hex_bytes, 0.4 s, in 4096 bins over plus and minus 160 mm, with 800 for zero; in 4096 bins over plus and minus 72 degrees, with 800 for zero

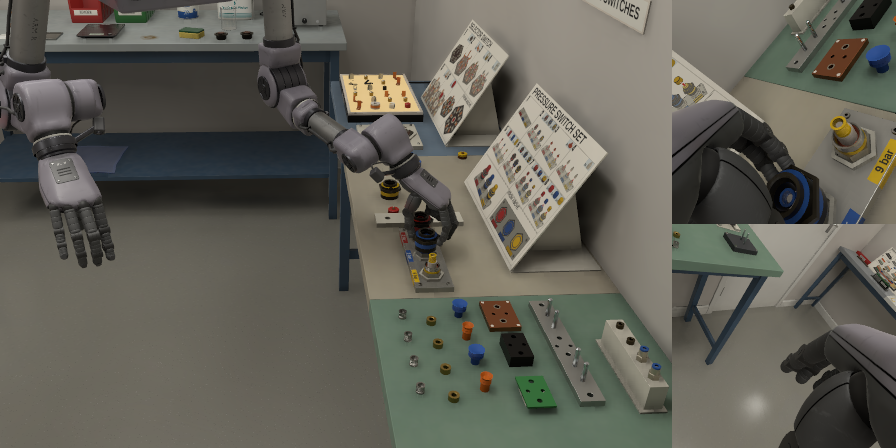R -382 567 961, 0 100 0, 56 0 -83, 96, tips 15 -12 123, 26 105 124, 5 106 125, -16 106 122, -40 102 103. L 196 719 1249, 0 100 1, -93 -1 37, 45, tips 15 -16 124, 23 -76 125, 5 -76 125, -12 -41 58, -27 -38 53. Base. Camera 781, 1 49 87, 100 -1 0

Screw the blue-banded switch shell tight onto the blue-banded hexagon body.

8008008008008008000008008008008008008008008008008008008008008008008057FE8027FD7FBD2EAFA8008008008008008008008008007FF7F57F37FF7F57ED800800800
